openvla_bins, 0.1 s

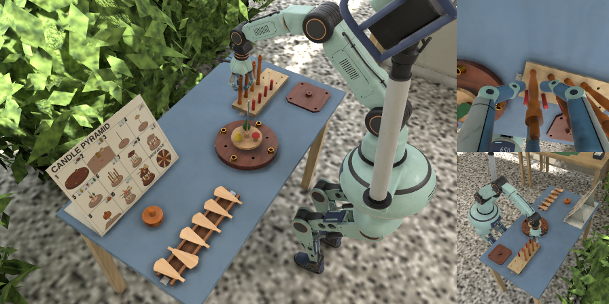R 51 -284 1642, -1 65 76, 74 -51 44, 28, tips 0 -22 146, 19 11 146, -19 11 146. Base. Camera 1186, 1 -65 -76

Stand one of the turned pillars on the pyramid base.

128 128 128 128 128 128 56 128 128 128 128 128 128 128 128 128 128 128 128
